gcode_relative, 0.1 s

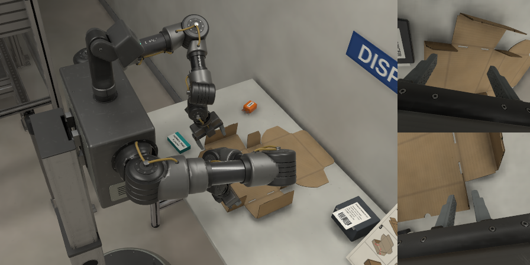R 432 -153 960, 54 8 -84, 5 -100 -7, 30. L 460 102 1016, 35 2 -94, 94 5 35, 93. Base. Camera -132 -946 2260, 32 63 -71, 91 -42 4

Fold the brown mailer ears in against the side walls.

T1 G91 G1 X-0.5 Y-0.3 Z-7.0 A0.0 B0.0 C0.0 S22.1
T2 G91 G1 X-0.2 Y0.2 Z-0.4
